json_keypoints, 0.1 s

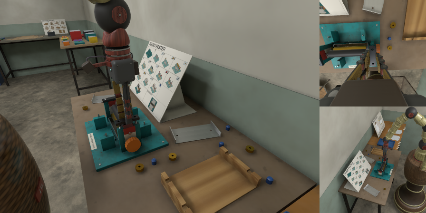R 455 94 142, 0 -1 -100, 9 -100 1, 19. Base. Camera 388 -384 433, 30 82 -49, 93 -36 -3
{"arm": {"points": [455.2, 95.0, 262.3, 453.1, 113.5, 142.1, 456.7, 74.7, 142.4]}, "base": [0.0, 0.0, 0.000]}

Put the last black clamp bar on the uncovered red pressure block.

{"arm": {"points": [455.1, 94.8, 256.7, 453.7, 108.4, 136.6, 456.4, 79.3, 136.8]}}
